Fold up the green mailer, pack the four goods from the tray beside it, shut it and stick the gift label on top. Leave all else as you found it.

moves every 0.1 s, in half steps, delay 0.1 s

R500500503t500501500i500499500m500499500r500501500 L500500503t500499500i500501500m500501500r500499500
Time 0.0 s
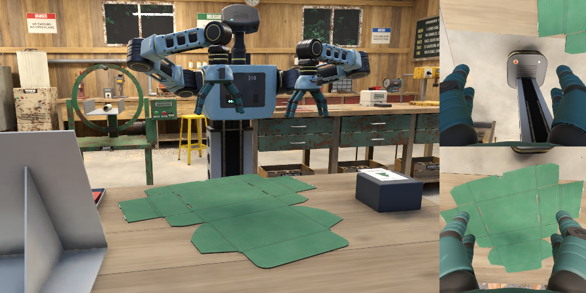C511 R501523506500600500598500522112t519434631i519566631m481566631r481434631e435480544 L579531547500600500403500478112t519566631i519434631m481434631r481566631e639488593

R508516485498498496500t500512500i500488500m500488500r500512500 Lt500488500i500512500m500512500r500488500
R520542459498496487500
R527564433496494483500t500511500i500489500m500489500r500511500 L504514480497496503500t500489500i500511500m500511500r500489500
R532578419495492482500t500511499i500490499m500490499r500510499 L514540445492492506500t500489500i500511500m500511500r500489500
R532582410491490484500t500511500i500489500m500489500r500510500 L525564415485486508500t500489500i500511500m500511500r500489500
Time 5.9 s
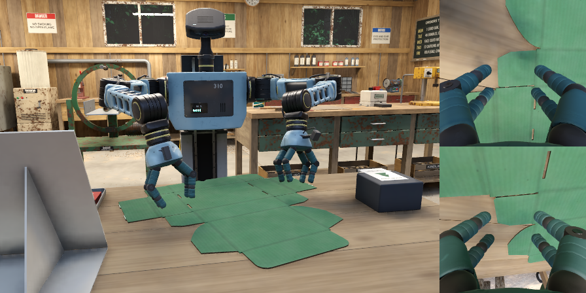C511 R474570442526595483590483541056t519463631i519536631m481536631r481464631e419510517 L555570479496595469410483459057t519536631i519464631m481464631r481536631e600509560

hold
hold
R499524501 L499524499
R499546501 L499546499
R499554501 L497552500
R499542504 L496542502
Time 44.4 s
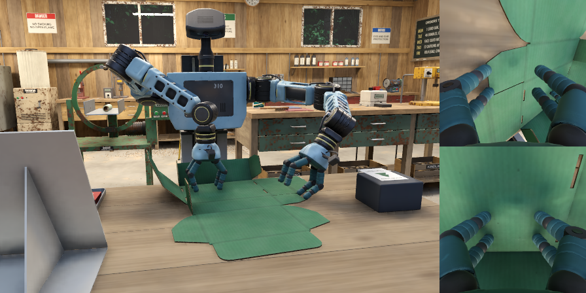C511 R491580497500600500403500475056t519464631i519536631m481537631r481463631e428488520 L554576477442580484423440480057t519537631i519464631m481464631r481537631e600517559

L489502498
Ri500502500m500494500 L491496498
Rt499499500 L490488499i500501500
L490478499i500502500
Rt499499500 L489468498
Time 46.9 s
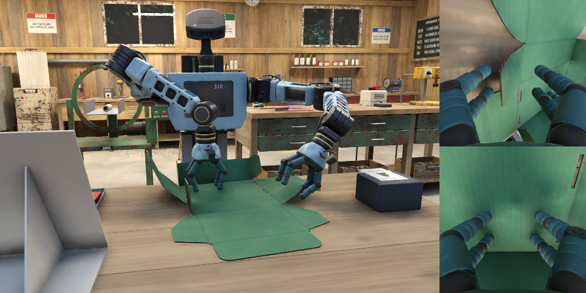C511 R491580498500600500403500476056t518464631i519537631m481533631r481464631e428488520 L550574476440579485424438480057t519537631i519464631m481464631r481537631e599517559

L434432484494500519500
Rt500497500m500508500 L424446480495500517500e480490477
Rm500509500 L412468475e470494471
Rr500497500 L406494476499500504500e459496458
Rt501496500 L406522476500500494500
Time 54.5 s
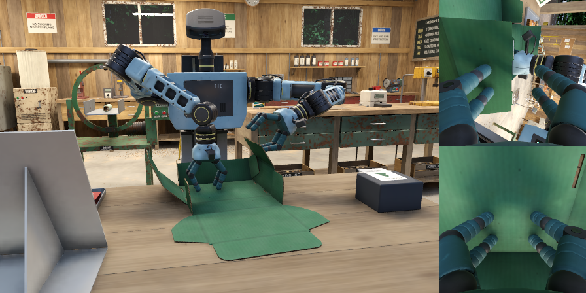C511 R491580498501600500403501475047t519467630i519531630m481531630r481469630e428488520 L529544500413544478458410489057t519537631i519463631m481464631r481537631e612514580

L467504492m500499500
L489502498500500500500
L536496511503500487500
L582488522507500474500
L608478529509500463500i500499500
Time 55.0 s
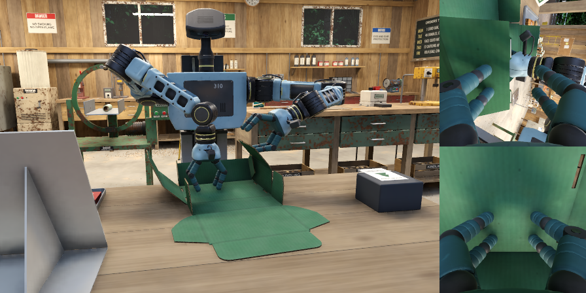C511 R491580498501600500403501475047t519467630i519531630m481531630r481469630e428488520 L527544500413545479456411489056t519537631i519464631m481464631r481537631e611514578

L609468528511500454500
L583460521513500450500
L553456512514500448500
L516454503514500448500
L490458491513500450500e474446442
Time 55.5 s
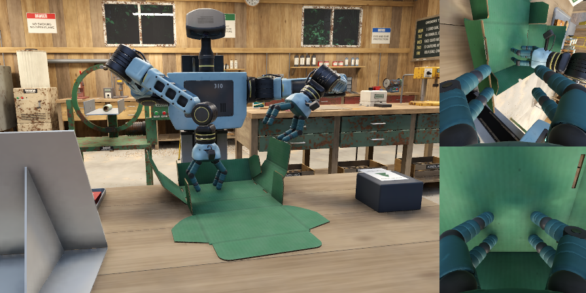C511 R491580498501600500403501475047t519467630i519531630m481531630r481469630e428488520 L545538505432571483431430483057t519537631i519464631m481464631r481537631e613508584

L475474459506498452500
R494514500 L472494427496496453500
R495504503 L472512402488494457500
R499494507 L474522394483494458500
R529490515 L475532392481494459500
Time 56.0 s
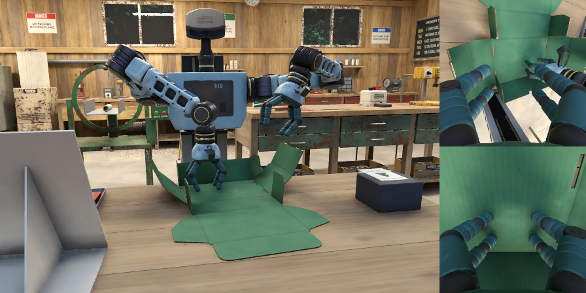C511 R491580498501600500403501475049t519467631i519532630m481532630r481468630e428488520 L542536493458589482413455481057t519537631i519464631m481464631r481537631e605498569

R561490522 L481540395479492460500
R559496521t500498500i500502500m500502500r500497500 L486556402479492460500e429486429
R538504515 L493570408479492460500
R513512506 L498586421484494461500
R501516501 L503600436488492462500
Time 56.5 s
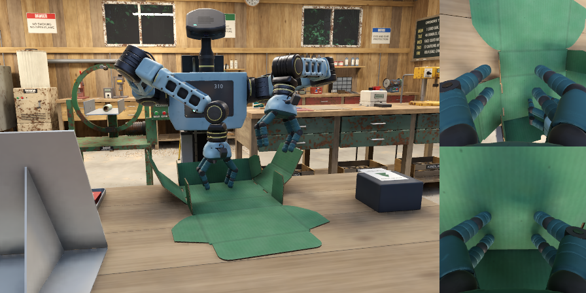C511 R499580500500600500403500475056t519464631i519536631m481536630r481464631e434488520 L539546472485594470404479480057t519537631i519464631m481464631r481537631e592495554

R499518501 L510612458494492465500
R499522501i500501501m500501501 L516614476497492468500
L514586491499494477500
Rt500499501r500499501 L508550497
hold
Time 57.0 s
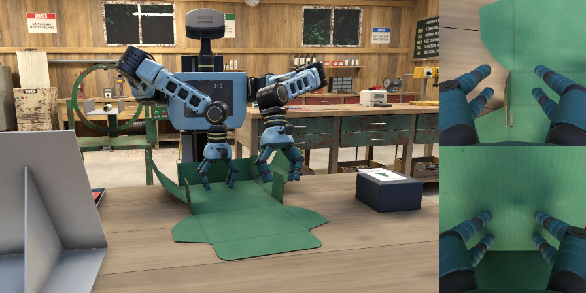C511 R500580500500600500403500475056t519465631i519537631m481536630r481464630e435489520 L541566465507594466403499476057t519537631i519464631m481464631r481537631e581500545

Rt500498501
hold
Ri500500501r500498501
Rt500497501m500500501
Lm500508500r500493499
Lm500508502r500490501
Rr500497501 Lm500515498r500485498
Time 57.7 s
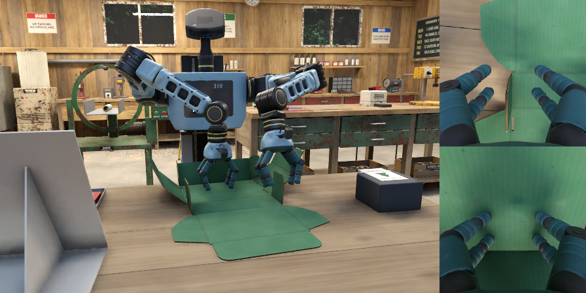C511 R500580500501600500403500475055t519465631i519537631m481536631r481464631e435489520 L542567465508594466403500476057t519537631i519464631m481465631r481536631e581501545

Rt500496500m500501501 Lm500515497r500485497
Lm500515496r500485496
Lm500514495r500486495
Lm500514495r500486495
Rm500501501r500497501 Lm500513494r500487494
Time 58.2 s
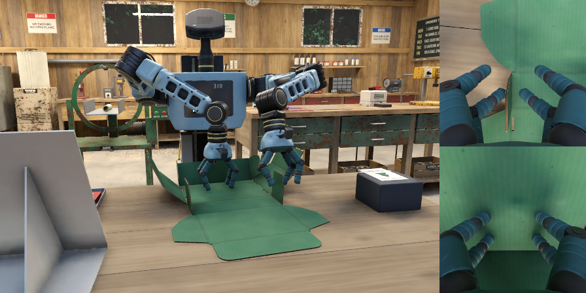C511 R500580500500600500403500475057t519463631i519536631m481536631r481464631e435489520 L542567465508594466403500476057t519537631i519464631m481485628r481515628e581501545

Lm500512495r500489495
Lm500512494r500489495
Rr500496501 Lm500512493r500489494
Rt500498501 Lm500512493
Lr500489494
Rm500502501
Rt500499500
R496526502i500501501 L499494507496500499500
R492528500r500495501 L498482523490498496500
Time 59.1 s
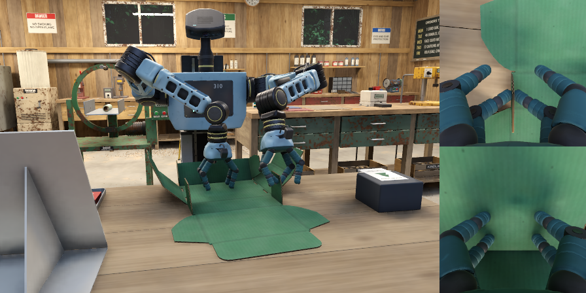C511 R500580500500600500403500475057t519463631i519536631m481536631r481464631e435489520 L542568465508594466403500476057t519537631i519464631m481493625r481507625e581501545

R490530502 L494474540483498495500
L489472554480500496500
L484476560480500496500
Rm500503501 L481484563480500496500
Rt500501501 L480494565480500493500e523476526
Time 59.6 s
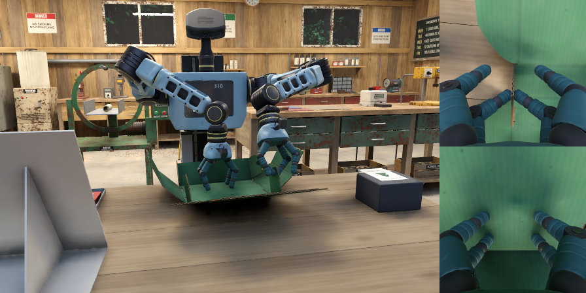C511 R499580500500600500403500475057t519462631i519535631m481535631r481463631e435489520 L541563474511588454403499475057t519537631i519464631m481493625r481507625e587496550

Ri500503501m500504501 L480502568480500493500e517482520
L481512566480500493500
Rt500502500r500496500 L481522563481500494500
Rm500505501 L484528558481500494500
Ri500504501 L485532550483500495500
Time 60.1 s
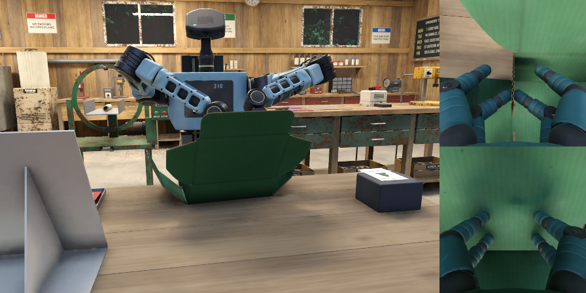C511 R499580500500600500403500475057t519462631i519535631m481535631r481463631e435489520 L537563486515579441403500475057t519537631i519464631m481493625r481507625e591494554

Rt500503500m500505501 L488528538487500497500
Rm500505501 L491520522
hold
Rm500505501
Rt500503500i500504500
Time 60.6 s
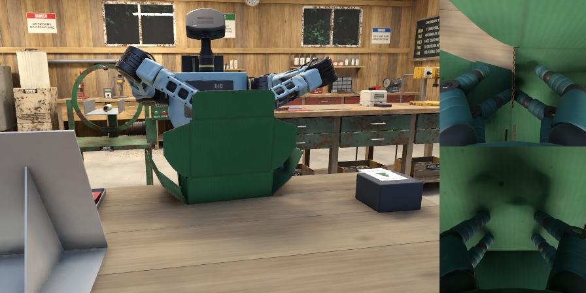C511 R500580500500600499403500475057t519462631i519536631m481536631r481464631e435489520 L536567492516574434403499476057t519537631i519464631m481493625r481507625e592496554

Rm500506501
R489522501
R482486500499500499500t500504500
R470444498496500499500e465458515
R459404495491500498500r500497501e445436526
R450376496490500496500t500499500i500499500m500499500r500502500e431428535
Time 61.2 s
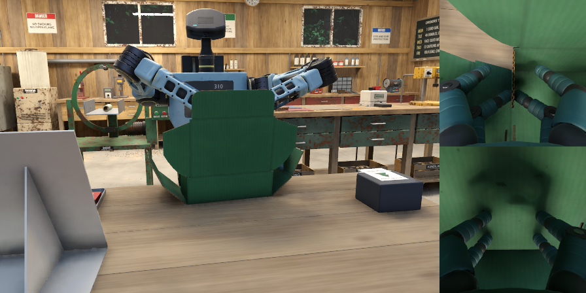C511 R498578500500600499403500475057t519465631i519539631m481539632r481460631e433487520 L536567492516574435403499476057t519537631i519464631m481494624r481507625e592496554

R436380494486500495500t500498500i500498500m500496499r500503500
R419396489484500497500i500497500r500504500
R399434485480500496500t500498500i500498500
R389478484480500496500t500499500e386496538
R403534483480500496500e399540514
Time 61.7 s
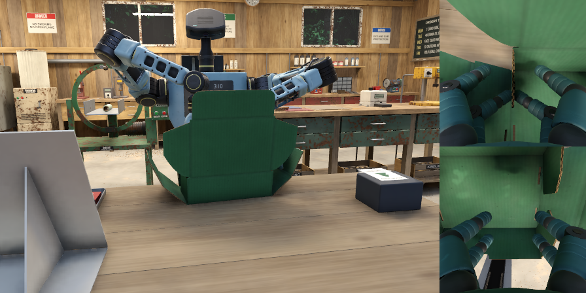C511 R484557498503599489403501475057t519464631i519537631m481537631r481463632e415474529 L536567492516574435403499476057t519537631i519464631m481493624r481507625e592496554

R428572484484500497500e422572492
R460570488e454566486
R481544494 L501504501
R493516499497500500500
hold
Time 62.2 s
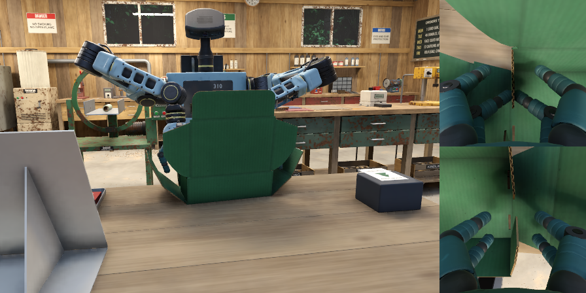C511 R470566494506598479403501475057t519464631i519537631m481537631r481463632e400484530 L535567492516574435403500476057t519537631i519464631m481493624r481507625e592495554

hold
hold
Rm500489500r500512500
Rm500488500r500514499
Rm500485498r500515498
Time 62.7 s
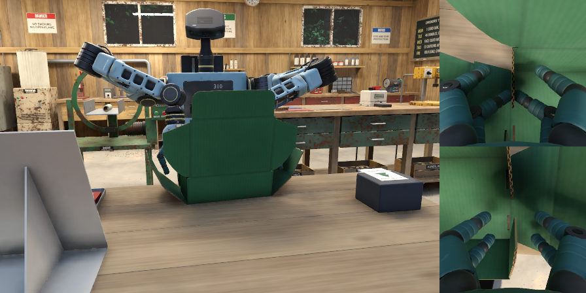C511 R470566494506597478403500475057t519464631i519537631m481533631r481468632e400484530 L535567492516574435403500476057t519537631i519464631m481493624r481507625e592496554

Rm500485497r500515497
Rm500485496r500515496
Rm500486495r500514495
Rm500486495r500514495
Rm500487495r500513494
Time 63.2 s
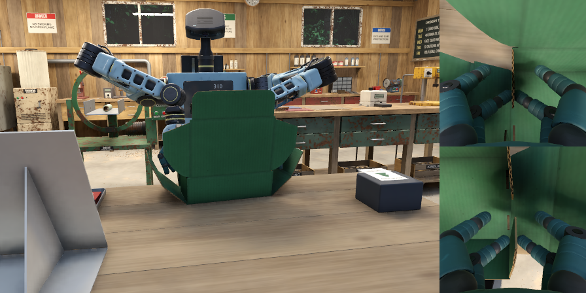C511 R470566494506597478403500475057t519464631i519537631m481512627r481490627e400484530 L535567492516574435403500476057t519537631i519464631m481493624r481507625e592496554

Rm500488495r500512494
Rm500487493r500513493
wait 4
R499498501
hold
hold
R500498503
R501500499
R506506490
R512510481
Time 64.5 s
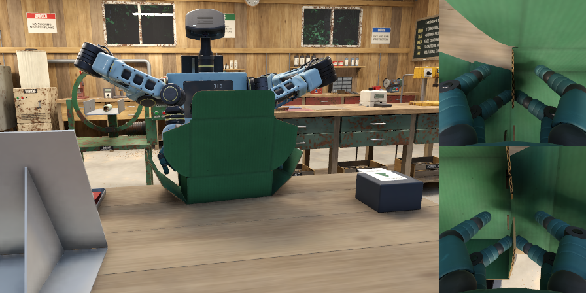C511 R470566494506597478403500475057t519464631i519537631m481508626r481493626e400484530 L535567492516574435403500476057t519537631i519464631m481493624r481507625e592496554

R513512477
R514516475499500501500
R513518477
R511522478
R510524480
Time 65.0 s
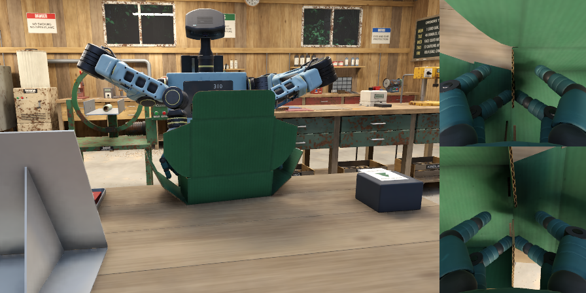C511 R472569490505598479403500475057t519464631i519537631m481507625r481493626e403486527 L535567492516574435403500476057t519537631i519464631m481493624r481507625e592496554

R508522485
hold
hold
R500502500
hold
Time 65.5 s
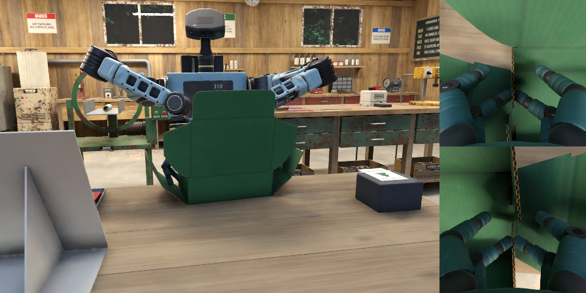C511 R474572487505598479403500475057t519464631i519537631m481507625r481494626e406487525 L535567492516574435403500476057t519537631i519464631m481493624r481507625e592496554

hold
Rt500517500i500489500
Ri500487499
Rt500519498i500485498
Rt500519496i500485497
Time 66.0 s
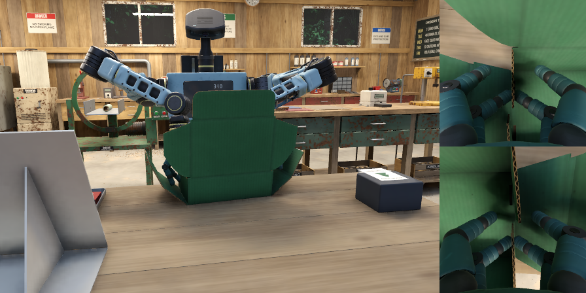C511 R474572487505598478403500475038t519476631i519530631m481507625r481494626e406488525 L535567492516574435403500476057t519537631i519464631m481493624r481507625e592496554

Rt500518495i500486496
Rt500517495i500486495
Rt500513496i500486494
Rt500510497i500487494
hold
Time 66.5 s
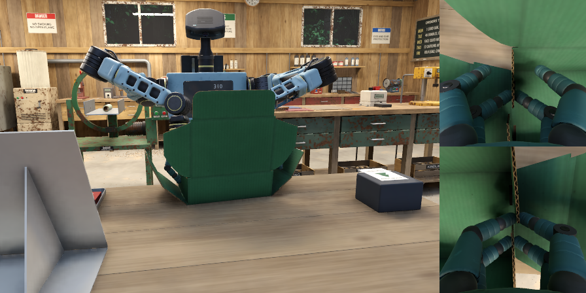C511 R474572487505598478403500475000t519499627i519514627m481507625r481494626e406488525 L535567492516574435403500476057t519537631i519464631m481493624r481507625e592496554

Rt500509495
Rt500513492
Rt500517489
Rt500520486
Rt500520484
Rt500520483i500483493r500512494
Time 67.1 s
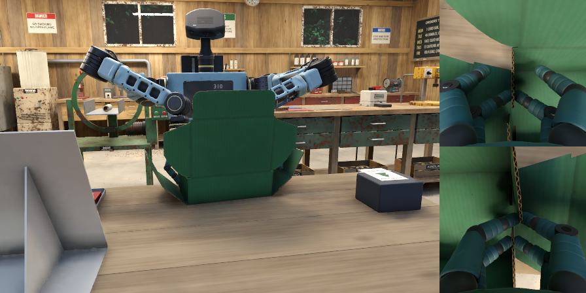C511 R474572487505598478403500475000t518503626i519516628m481507625r481494626e406488525 L535567492516574435403500476057t519537631i519464631m481493624r481507625e592496554

hold
hold
R499504501 L499508504
R499508501 L499514507
R499512501 L498518511
R500514500 L498520511
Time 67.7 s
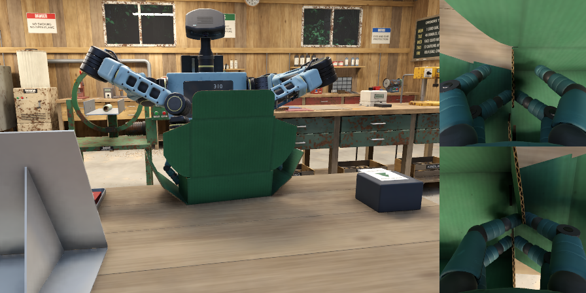C511 R474573487505598478403499475000t518505624i519518628m481507625r481493626e406488525 L535567492516574435403499476057t519537631i519464631m481493624r481507625e592496554

L499518510
R501510501 L499516507
hold
hold
hold
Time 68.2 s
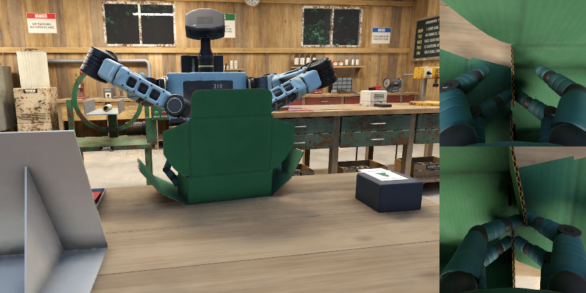C511 R473574487505597478403499476000t518507623i519520628m481507625r481494625e406488525 L535569493516574435403499476057t519537631i519464631m481494624r481507625e592497553

hold
Rt500483509
Rt500475511
Rt500475510
Rt500473506i500494498
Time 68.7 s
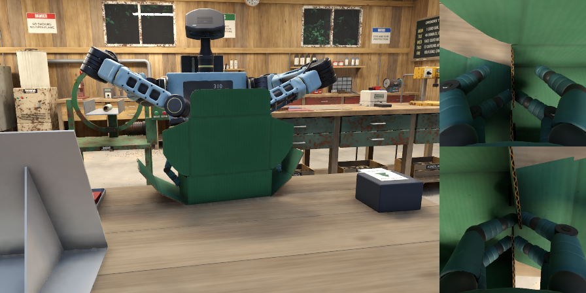C511 R474574487505597478403499476000t517494630i519511626m481507625r481494625e406488525 L535569494516574435403499476057t519537631i519464631m481494624r481507625e592497553

Rt500491502i500494497
Rt500507498
Rt500516496
hold
Rt500509497
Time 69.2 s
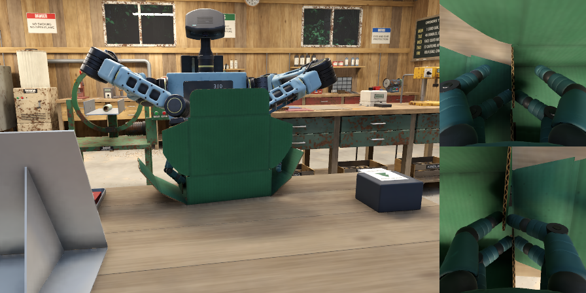C511 R474574487505597478403500475000t517483633i519500621m481507625r481494625e406488525 L535570494516574435403499476057t519537631i519464631m481494624r481507625e591497553

Rt500514495i500495497
Rt500519492i500493495
Rt500522490i500491495
Rt500523488
Rt500523487i500489494m500489494r500511495
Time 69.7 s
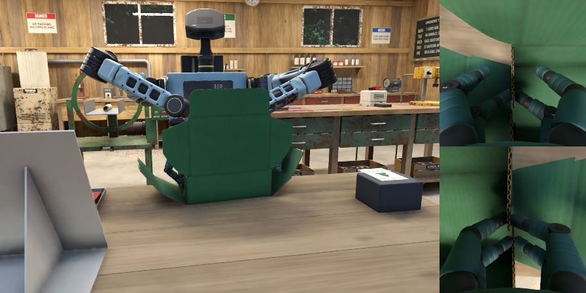C511 R474574487505597478403500475000t517490632i519503622m481507625r481494625e406488525 L535570494516574435403499476057t519537631i519464631m481494624r481507625e591497553

Rt500523487i500488493
hold
Lm500508496r500492496
R500512503 Lm500502499r500498499
R500516503 Lt500501500i500499500m500499500r500501500
R500518503 Lt500504500i500496500m500497500r500503500
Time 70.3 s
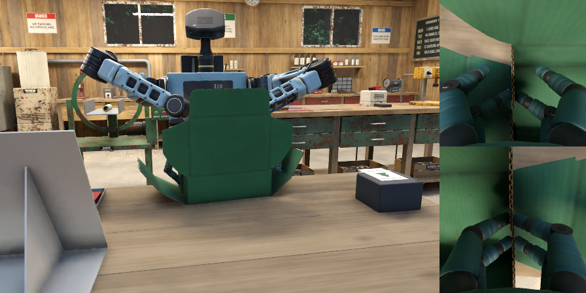C511 R474574487505597478403500475000t517492631i519505623m481508625r481494625e406488525 L535570494516574435403499476057t519537631i519464631m481493624r481508625e591497553

L501494501503498500500t500506500i500494500m500493501r500507501
R499516501 L498454511514498502500t500503500i500497500m500474505r500525505
L498408523525498508500t500498500i500501500m500474505r500525505
L510378528523498513500m500479504r500520504e535444557
L533372526517498517500m500489502r500511502e553454579
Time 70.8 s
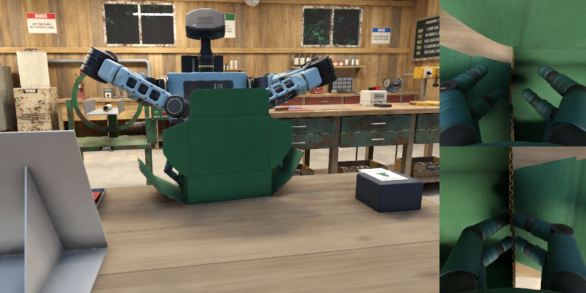C511 R474574487506597478403500475000t517492631i519505622m481508624r481494625e406489525 L535564495516578439403500475065t519541631i519460631m481474629r481526629e592494555

L565384517498498520500
L594404509484498524500m500497501
L618434509475498528500r500502500
L633464513472498534500
L637498523475498540500m500499500
